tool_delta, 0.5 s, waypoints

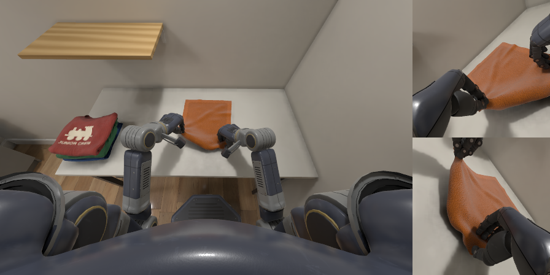R 82 565 301, -3 100 5, -54 -5 84, 21, tips 15 27 124, 21 64 126, 4 62 125, -12 62 122, -28 64 109. L -107 503 323, 13 98 18, -31 21 -93, 0, tips 11 -44 125, 20 -47 125, 4 -59 127, -13 -48 122, -27 -49 109. Base. Head 0 60. Camera 585, 0 87 50, 100 0 0

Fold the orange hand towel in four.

R500496503500500500479t500508500i500489499m500490499r500489500l500490500 L500500500t507470486i499515493m501513495r500500500l500500500 E500499
